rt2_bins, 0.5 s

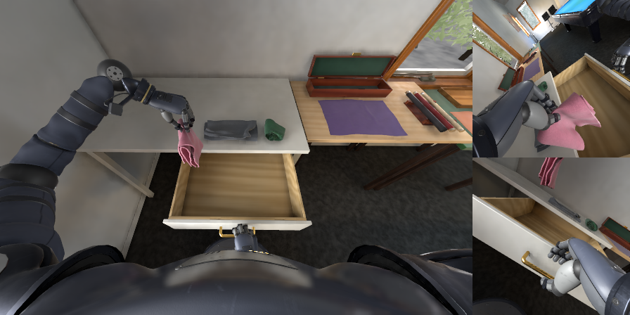R 183 -1 759, 28 18 -94, 95 6 29, 44, tips 15 18 124, 22 78 125, 4 77 125, -12 78 122, -27 76 109. L 500 173 1038, 0 -14 -99, -3 99 -14, 4, tips 17 -32 125, 20 -51 126, 3 -50 126, -13 -47 121, -28 -49 109. Base. Head 0 57. Camera 120 -1 1437, 55 0 -84, 0 -100 0

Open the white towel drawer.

0 126 118 157 154 156 192 142 128 128 129 128 128 128 128 128 128 128 128 128 128 128 128 128 128 128 128 128 128 255 128 128 128 128 128 128 128 128 128 128 128 128 128 128 128 128 128 128 128 128
